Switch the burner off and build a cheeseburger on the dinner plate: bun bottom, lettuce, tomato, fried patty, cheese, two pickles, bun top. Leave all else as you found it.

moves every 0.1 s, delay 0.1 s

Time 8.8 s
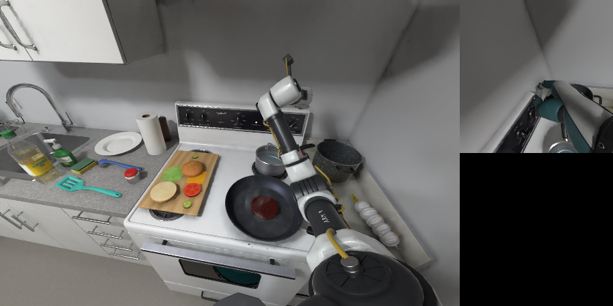C537 R563562427492550586600500509000t533578594i528610621m505540564r490537559l478538554e557594328 E467537

R497536513509496518500
R513534507509496518500
R520532502509495518500
R518527497506493517500
R510522495503493516500
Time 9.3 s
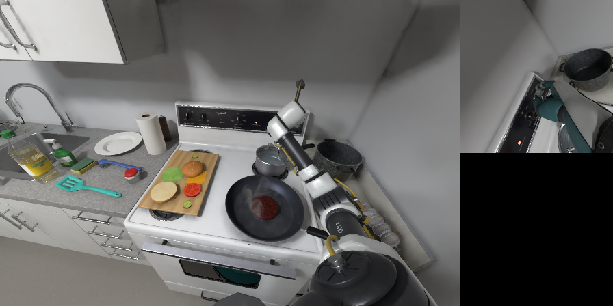C537 R565580432472531591594529519000t533578594i528610621m505540564r490537559l478538554e572598318 E467537

R502519496500493514500
R498518499499494512500
R497516505498496508500
R498514510499498504500
R499508508499499502500
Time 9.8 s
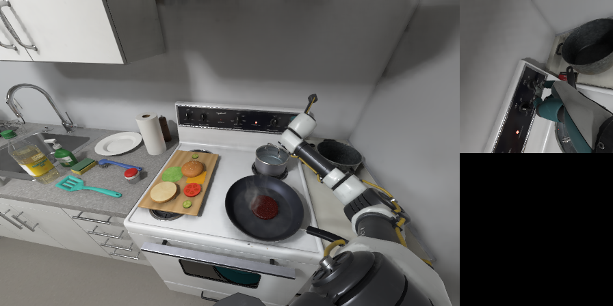C537 R565590433458524588583548527000t533578594i528610621m505540564r490537559l478538554e587591311 E467537

R499503503
hold
hold
hold
hold
